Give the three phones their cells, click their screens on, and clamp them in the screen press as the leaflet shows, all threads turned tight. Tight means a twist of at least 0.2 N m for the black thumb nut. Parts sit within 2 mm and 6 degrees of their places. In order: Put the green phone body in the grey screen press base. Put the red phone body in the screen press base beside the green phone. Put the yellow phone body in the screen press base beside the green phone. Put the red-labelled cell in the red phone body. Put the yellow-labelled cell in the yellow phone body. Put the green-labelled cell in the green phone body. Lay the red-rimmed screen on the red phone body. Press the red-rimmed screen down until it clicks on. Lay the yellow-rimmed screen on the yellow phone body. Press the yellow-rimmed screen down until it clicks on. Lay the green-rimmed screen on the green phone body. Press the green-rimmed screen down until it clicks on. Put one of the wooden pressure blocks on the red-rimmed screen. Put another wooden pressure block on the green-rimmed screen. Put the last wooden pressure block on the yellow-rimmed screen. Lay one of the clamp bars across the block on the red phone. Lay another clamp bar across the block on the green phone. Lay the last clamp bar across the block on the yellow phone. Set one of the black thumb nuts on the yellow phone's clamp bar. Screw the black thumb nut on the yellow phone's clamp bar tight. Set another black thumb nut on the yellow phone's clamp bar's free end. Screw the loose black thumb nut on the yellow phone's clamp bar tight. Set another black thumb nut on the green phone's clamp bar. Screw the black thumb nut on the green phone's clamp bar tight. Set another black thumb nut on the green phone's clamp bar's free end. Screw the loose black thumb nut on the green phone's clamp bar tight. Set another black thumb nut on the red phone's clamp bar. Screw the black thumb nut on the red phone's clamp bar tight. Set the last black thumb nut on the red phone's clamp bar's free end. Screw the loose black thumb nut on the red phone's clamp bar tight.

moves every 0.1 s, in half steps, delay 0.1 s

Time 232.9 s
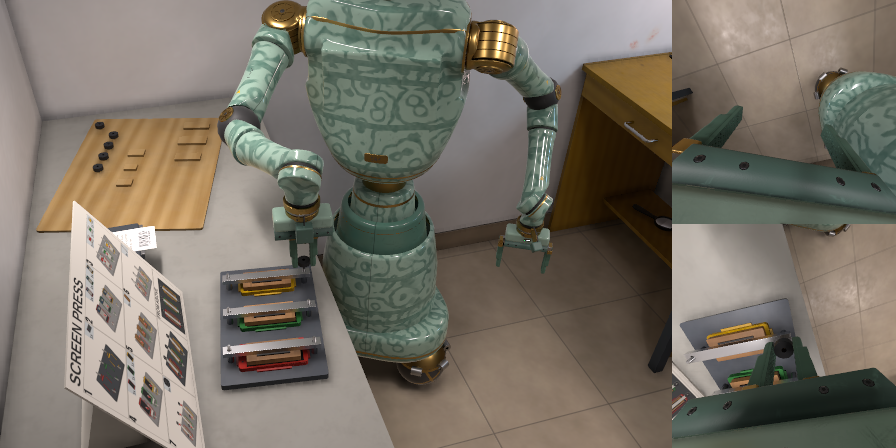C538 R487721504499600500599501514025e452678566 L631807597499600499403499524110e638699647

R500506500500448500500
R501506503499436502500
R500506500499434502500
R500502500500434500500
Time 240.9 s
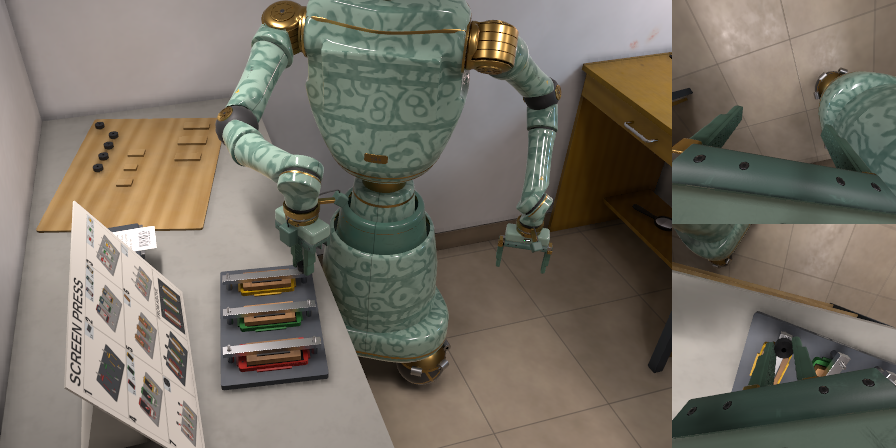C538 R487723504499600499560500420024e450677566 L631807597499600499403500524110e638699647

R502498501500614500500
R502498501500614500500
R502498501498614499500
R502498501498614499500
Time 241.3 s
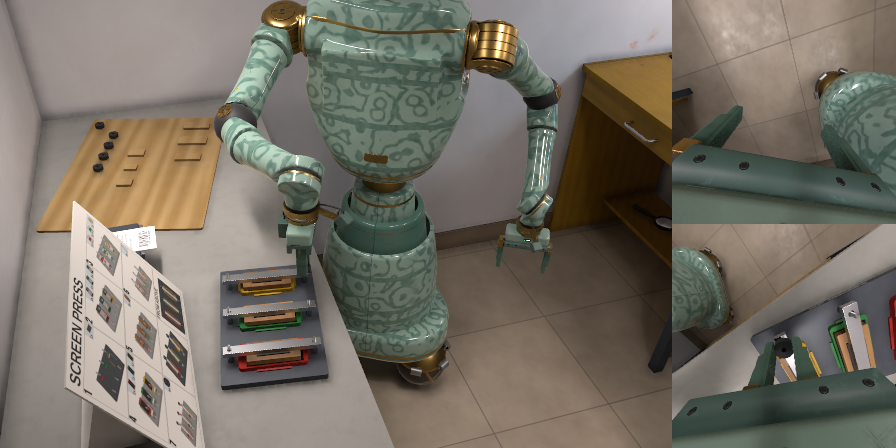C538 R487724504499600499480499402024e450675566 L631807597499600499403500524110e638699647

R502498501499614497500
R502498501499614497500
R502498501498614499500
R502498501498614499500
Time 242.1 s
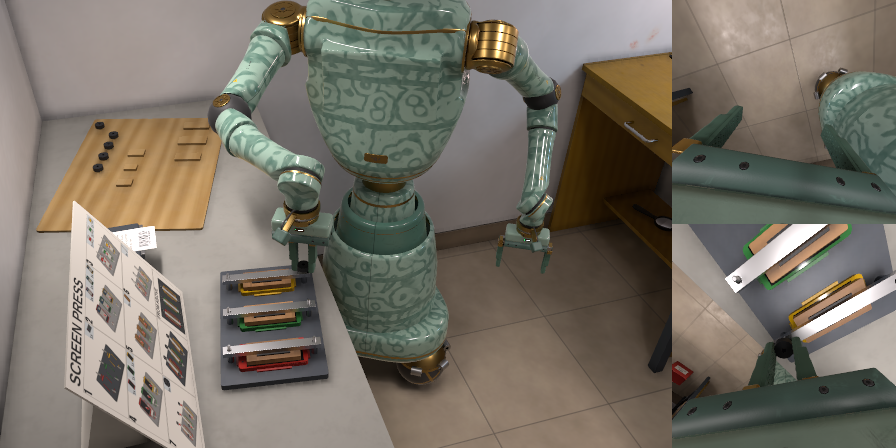C538 R487724504499600499408499540024e447669565 L631807597499600499403500524110e638699647

R502498501498614499500
R502498501498614499500
R502498501500600500509
R502498501500520500500
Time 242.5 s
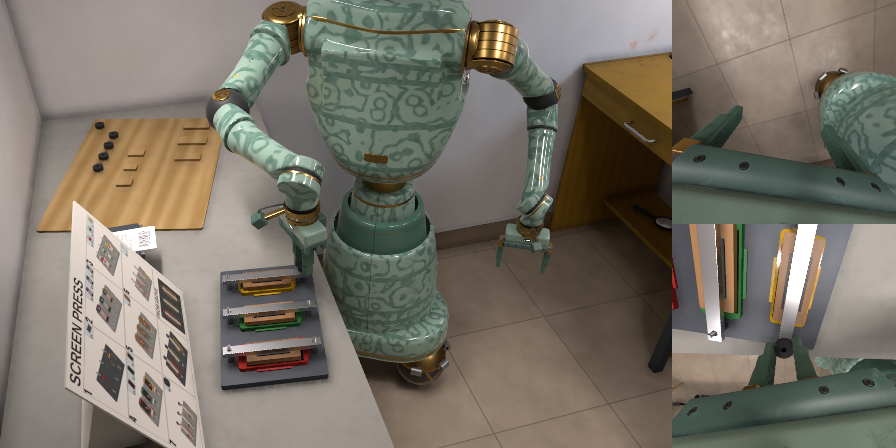C538 R487724503499600499458501591024e447666564 L631807597499600499403500524110e638699647

R500498500500436500500
R497500501500394500500
R497500501500386500500
R500500500500386500500
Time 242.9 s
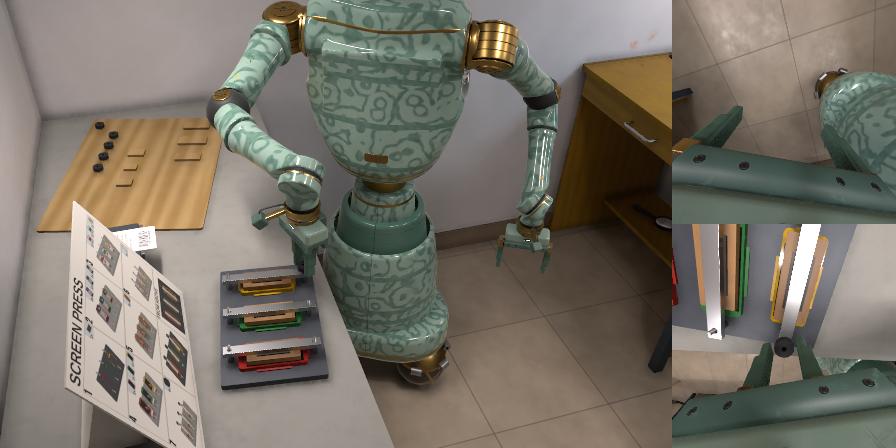C538 R487723504499600499430500572033e447668565 L631807597499600499403499524110e638699647

R500500500500386500500
R500498500500386500500
R499498502499386502500
R500498500499386502500
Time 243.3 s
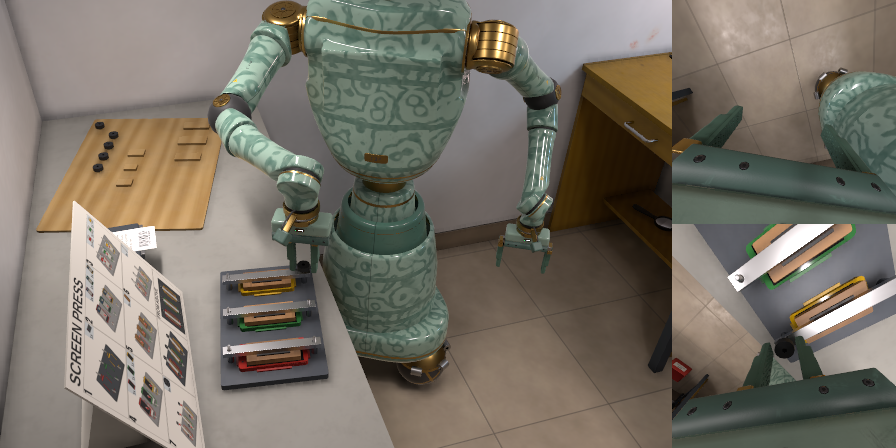C538 R487723504500600499400499496033e448671565 L631807597499600499403499524110e638699647

R500500500501386503500
R500500500502388501500
R500500500500386500500
R500500500500386500500
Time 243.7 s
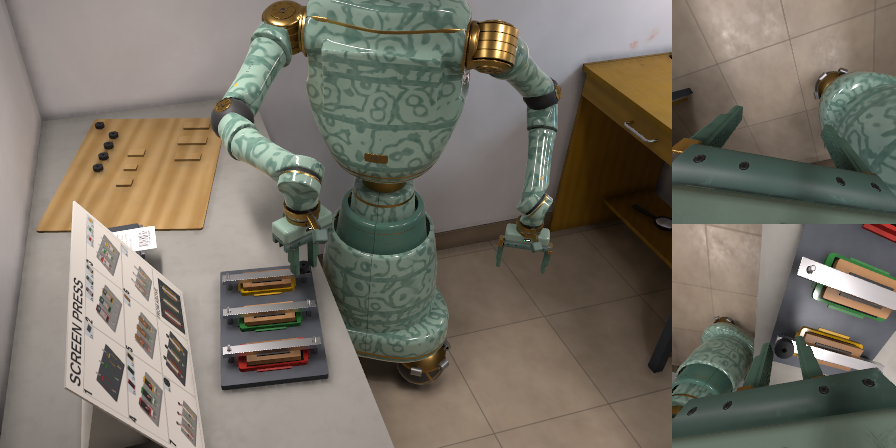C538 R487723503499600499436499423033e449674566 L631807597499600499403499524110e638699647

R499500502499386502500
R500498500499386502500
R500498500499386502500
R502500501500386500500
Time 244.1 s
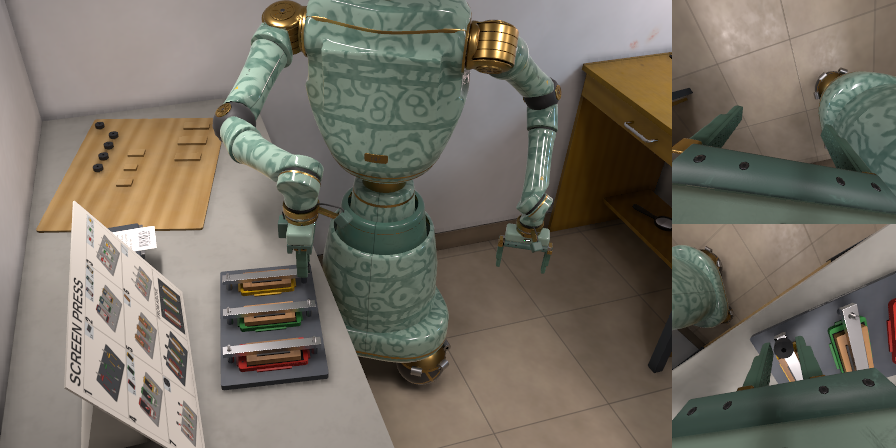C538 R487723503499600499514499401033e450676566 L631807597499600499403499524110e638699647

R499498502500386500500
R499500502499388502500
R500500500499386502500e512516502
R500500500501386503500
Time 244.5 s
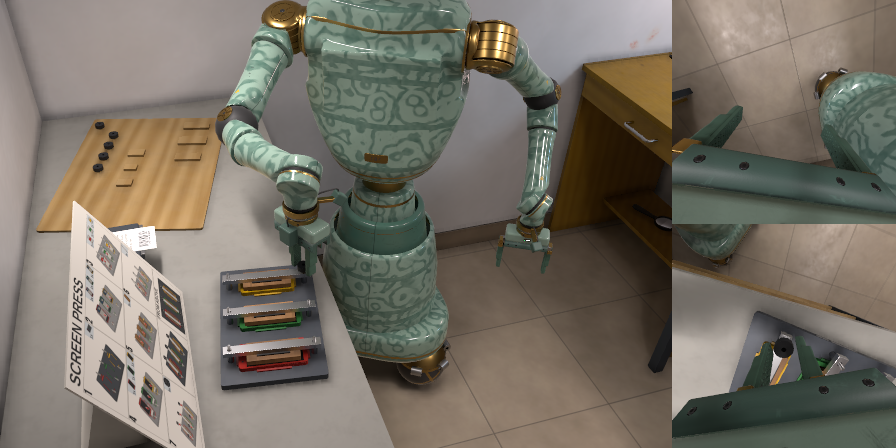C538 R487724504499600499583500444033e451679567 L631807597499600499403499524110e638699647

R500498500501386503500
R500500500500386500500
R500498500500386500500
R499498502500386500500
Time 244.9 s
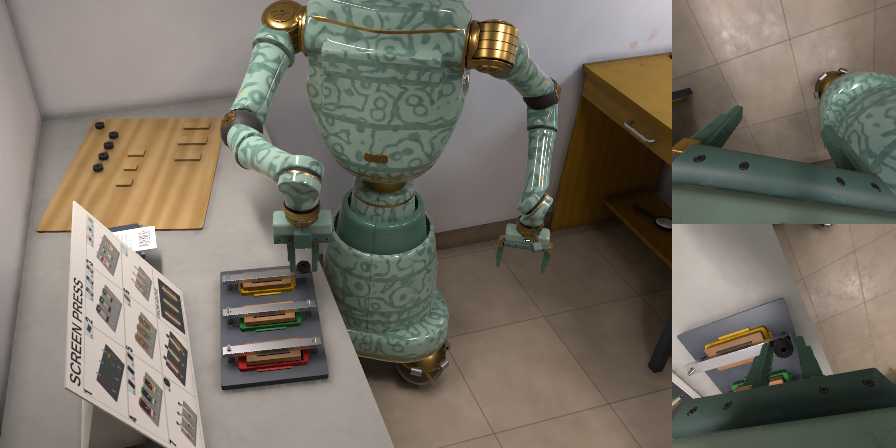C538 R487724503500600499597501524033e453681567 L631807597499600499403499524110e638699647

R499500502500402500489
R500500500500480500500
R500500500500564500500
R500500500500606500500
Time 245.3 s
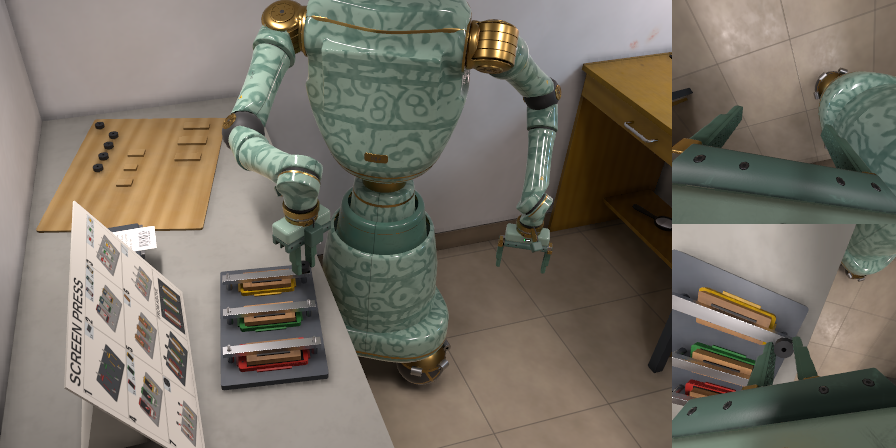C538 R487723504500600499581501559025e453681567 L631807597499600499403499524110e638699647

R500500500500614500495
R500500500500614500500
R500500500498614499500
R500500500498614499500
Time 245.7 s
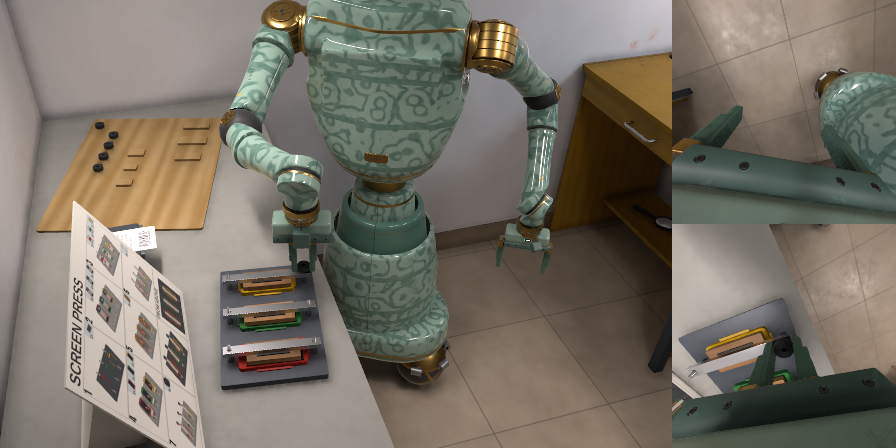C538 R487723504499600499600501491025e452679567 L631807597499600499403499524110e638699647

R500500500498614499500
R502500501501614498500
R502500501499614497500
R502500501498614499500e496496500
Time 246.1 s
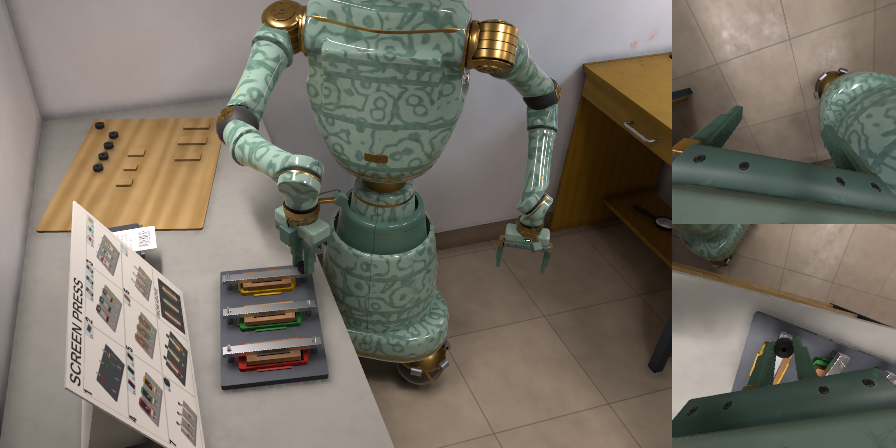C538 R487723504499600499551500414025e450677566 L631807597499600499403499524110e638699647

R502500501498614499500
R502500501498614499500
R502500501499614497500
R502500501499614497500
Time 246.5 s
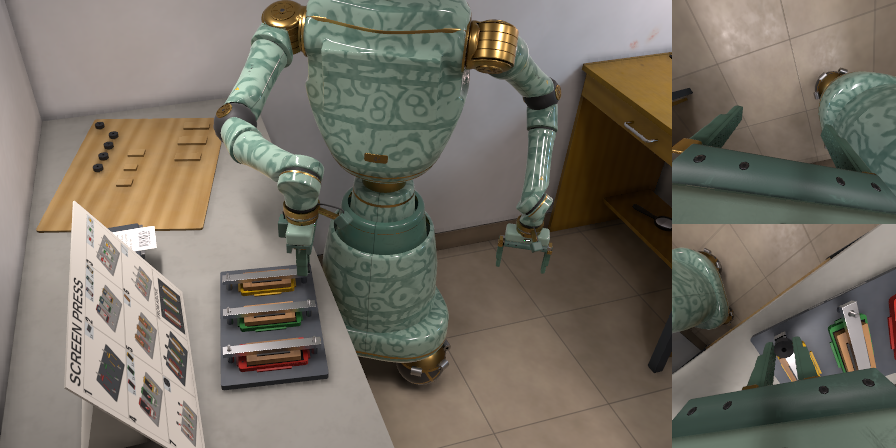C538 R487723504499600499470498405025e449675566 L631807597499600499403500524110e638699647

R502500501498614499500
R502500501500614500500
R502500501500614500500
R502498501498614499500
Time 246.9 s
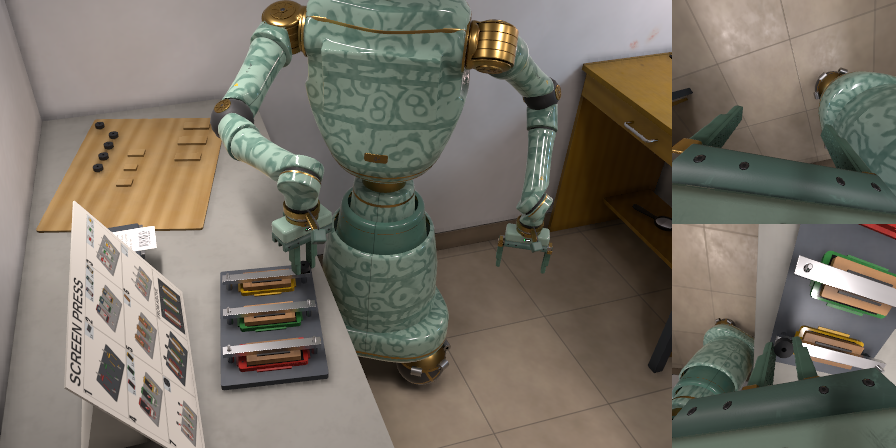C538 R487723504499600499409498459025e448672565 L631807597499600499403500524110e638699647

R502498501498614499500
R502498501499614497500
R502498501499614497500
R502498501499614497500
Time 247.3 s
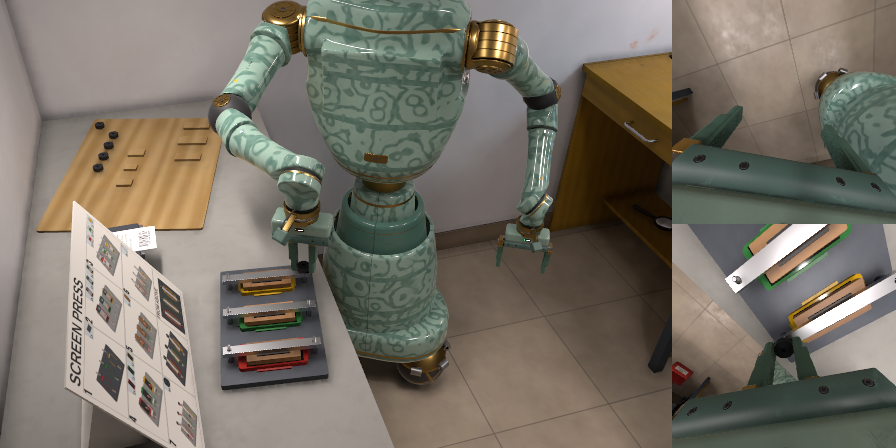C538 R487723504499600499405499530025e448670565 L631807597499600499403500524110e638699647

R502498501498614499500
R502498501498614499500
R502498501499606497500e498494499
R502498501499566497500
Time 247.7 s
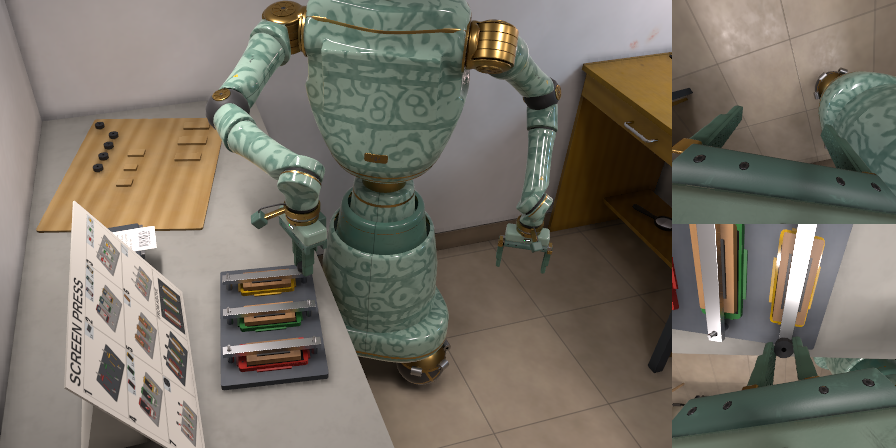C538 R487723503498600499459500591025e447666564 L631807597499600499403500524110e638699647

R502498501500526500500
hold
hold
R502498501500452500510
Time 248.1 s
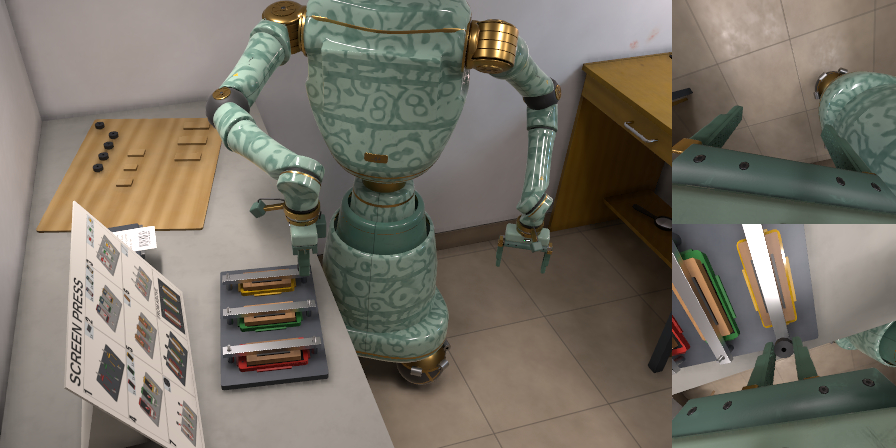C538 R487723503499600499488501599025e447666564 L631807597499600499403500524110e638699647

R502498501500406500508
R500498500500386500500
R497500501500386500500
R497500501500386500500
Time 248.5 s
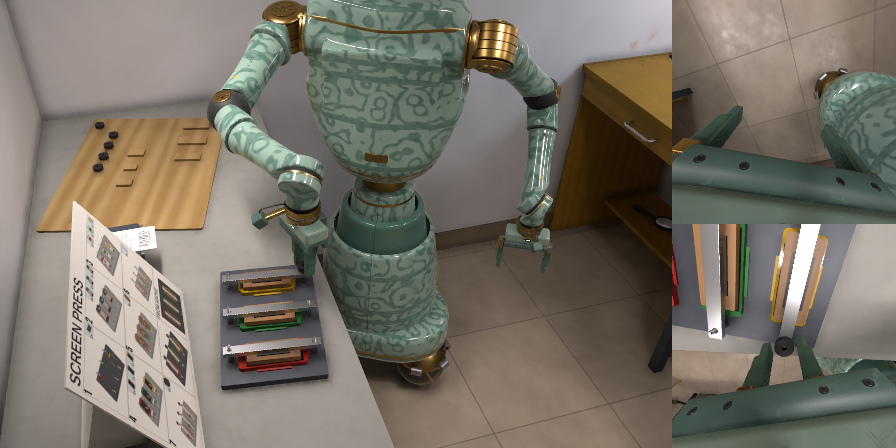C538 R487723503499600499439500579033e447668565 L631807597499600499403499524110e638699647

R500500500499386502500
R500500500501386503500
R500498500502386501500
R499500502500386500500
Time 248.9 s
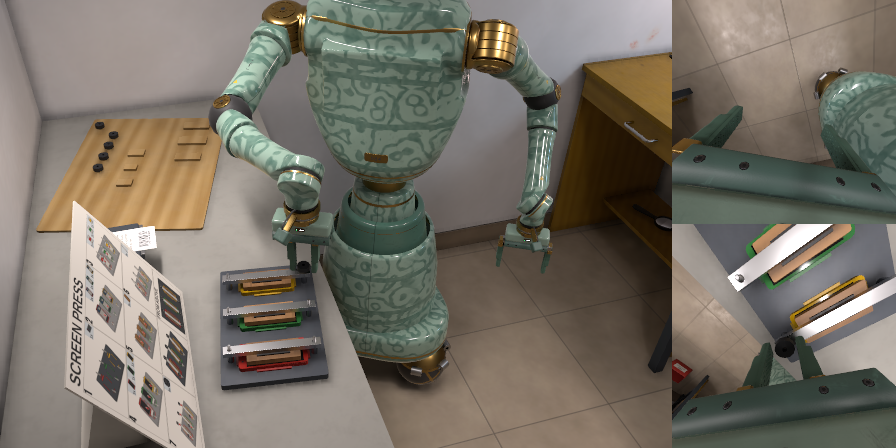C538 R487723503499600499400499497033e448672565 L631807597499600499403499524110e638699647

R500500500500386500500
R500498500499386502500
R500498500499386502500
R499500502499386502500
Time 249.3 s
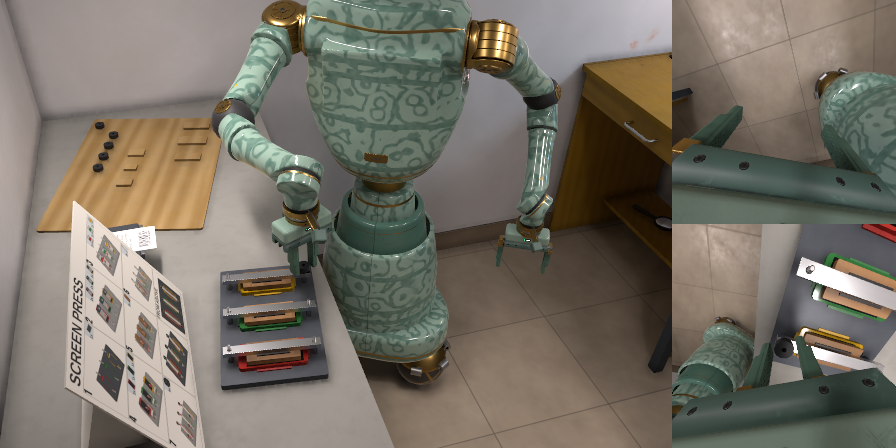C538 R487723503499600499436498423033e449674566 L631807597499600499403499524110e638699647

R500500500502386501500
R502500501502386501500
R502500501500386500500
R499498502499386502500
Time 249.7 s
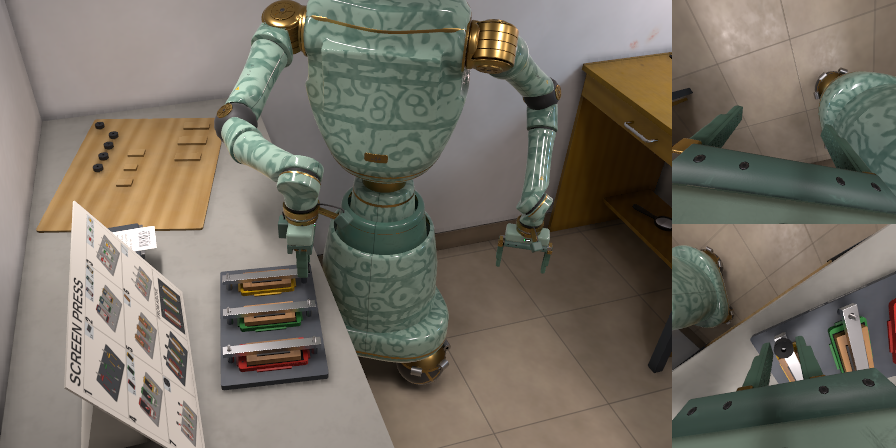C538 R487724504499600499514499401033e450677566 L631807597499600499403499524110e638699647

R500498500499386502500
R500500500500386500500
R500500500500386500500
R500498500499386502500
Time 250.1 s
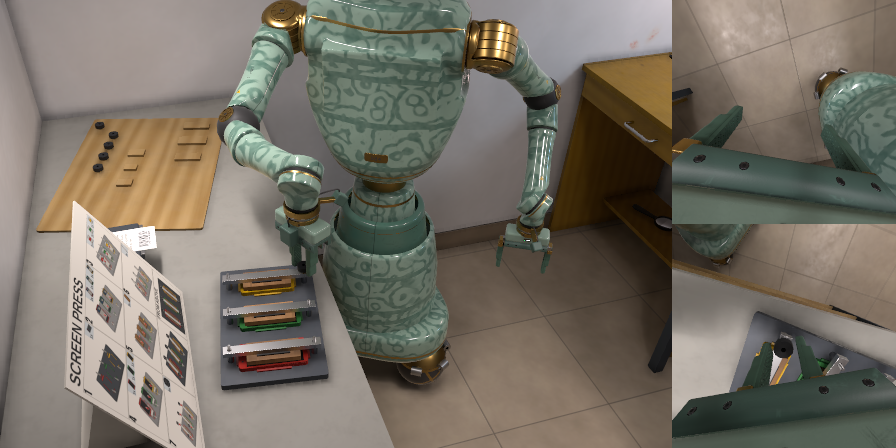C538 R487724504500600499583500444033e452679567 L631807597499600499403499524110e638699647

R500498500499386502500
R500500500500386500500
R499500502502386501500
R499498502500386500500
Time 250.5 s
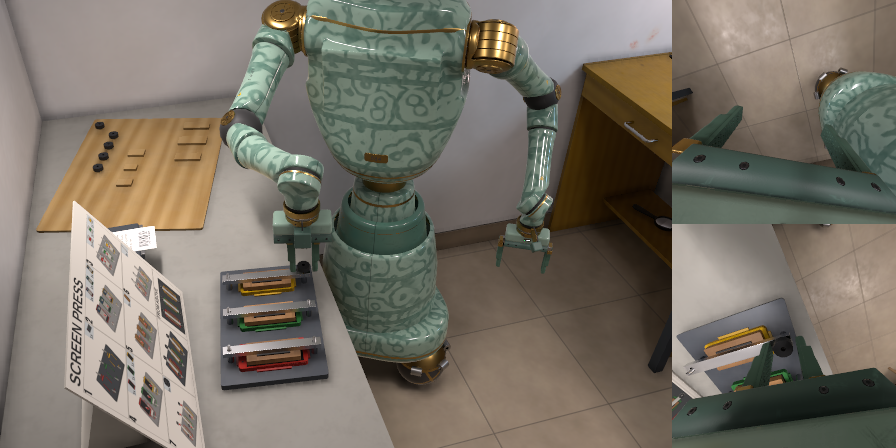C538 R487723503499600499599501514033e453680567 L631807597499600499403499524110e638699647

R500498500500402500489
R500500500500480500500
R500500500500564500500
R500500500500606500496
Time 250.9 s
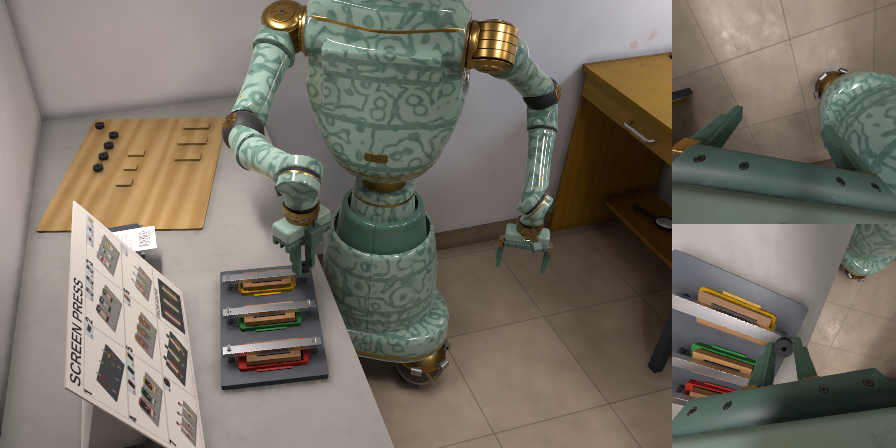C538 R487723504499600499581501559025e453680567 L631807597499600499403499524110e638699647

R500500500500614500500e496500500
R500500500498614499500
R502500501498614499500
R502500501498614499500
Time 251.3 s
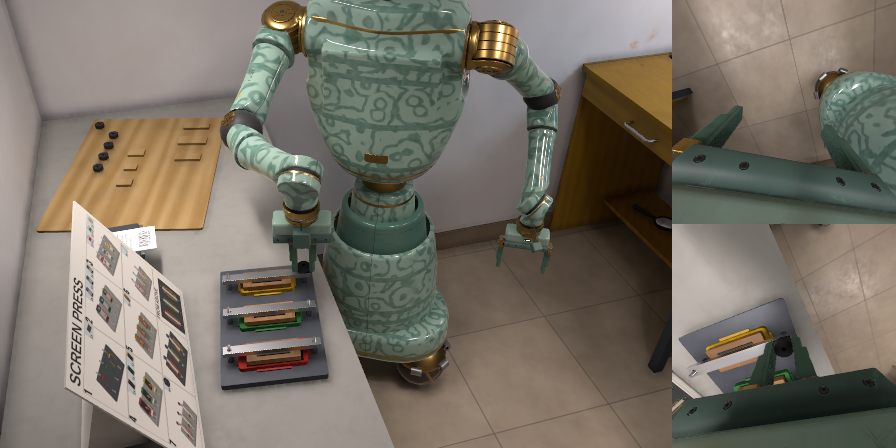C538 R487723503499600499600501491024e452680567 L631807597499600499403499524110e638699647

R502500501500614500500
R502500501499614497500
R502500501499614497500
R502500501499614497500
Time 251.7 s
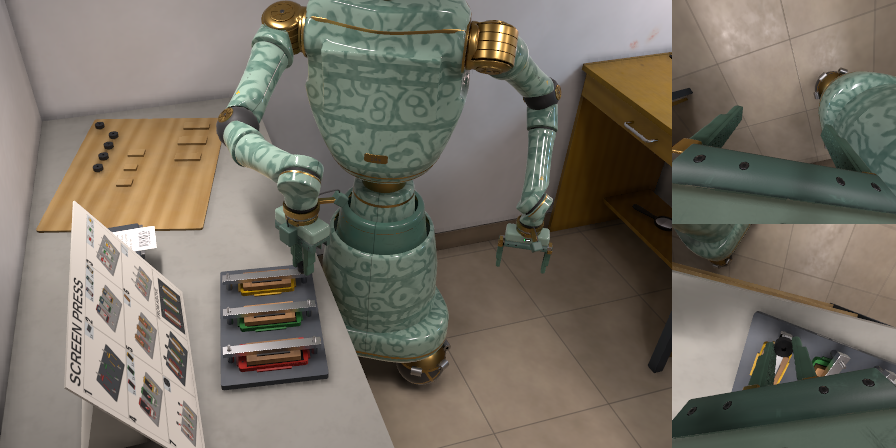C538 R487723503499600499559500420024e451678566 L631807597499600499403500524110e638699647

R502500501499614497500
R502500501498614499500
R502500501500614500500
R502500501499614497500
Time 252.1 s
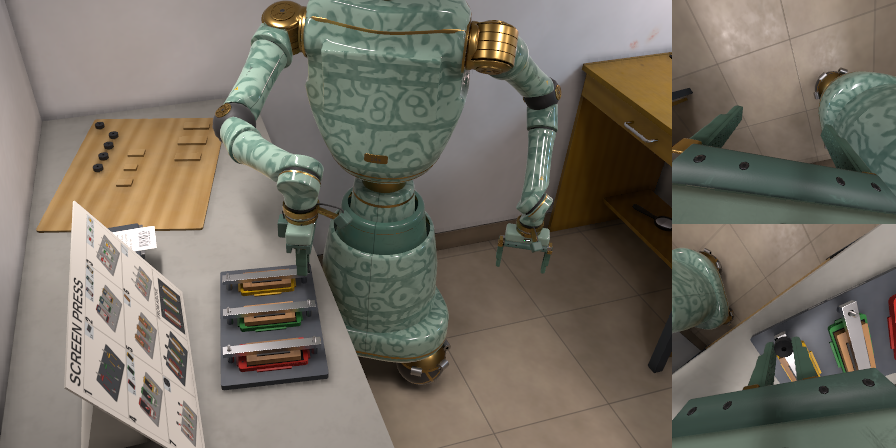C538 R486723504499600499480498402024e449675566 L631807597499600499403500524110e638699647

R503500499499614497500
R503500499499614497500e500494500
R503500499500614500500
R502500501498614499500
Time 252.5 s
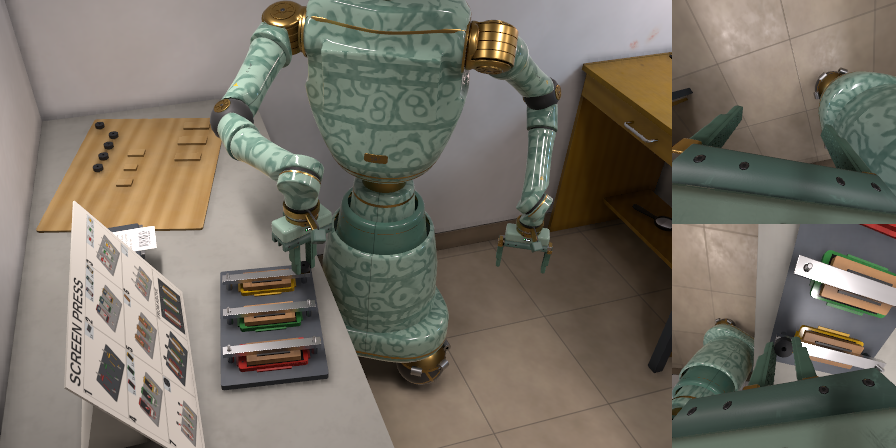C538 R487723504499600499414498449024e448673565 L631807597499600499403500524110e638699647

R502500501498614499500
R500500500499614497500
R500500500499614497500
R500500500498614499500
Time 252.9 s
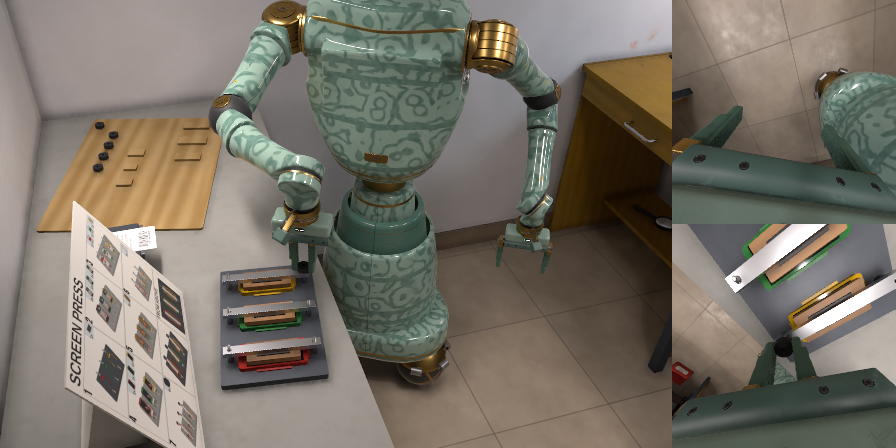C538 R487723504499600499405499530024e448670565 L631807597499600499403499524110e638699647

R500500500500614500500
R500500500498614499500
R500500500498598499510
R500500500500520500509
